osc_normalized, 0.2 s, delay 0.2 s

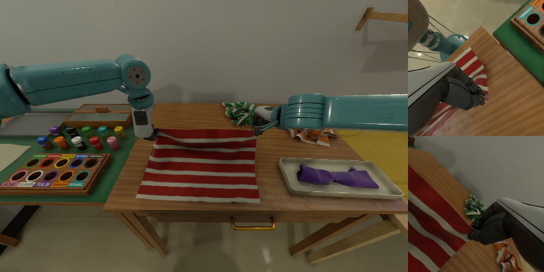R 580 -184 965, 20 1 -98, 98 7 20, 0, tips 14 41 125, 21 48 125, 6 48 126. L 579 185 965, 61 2 -79, 79 3 61, 0, tips 13 -39 125, 21 -47 125, 4 -46 125. Base. Head 0 42. Camera 176 0 1309, 74 0 -67, 0 -100 0

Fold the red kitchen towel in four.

[0.000, 0.000, 0.000, 0.000, 0.000, 0.000, 1.00, 0.000, 0.000, 0.000, 0.000, 0.000, 0.000, 0.000, 0.000, 0.000, 0.000, 0.000, 0.000, 0.000, 0.000, 0.000, 1.00, 0.000, 0.000, 0.000, 0.000, 0.000, 0.000, 0.000, 0.000, 0.000, -0.083, 0.000, 0.000, 0.000, 0.000]
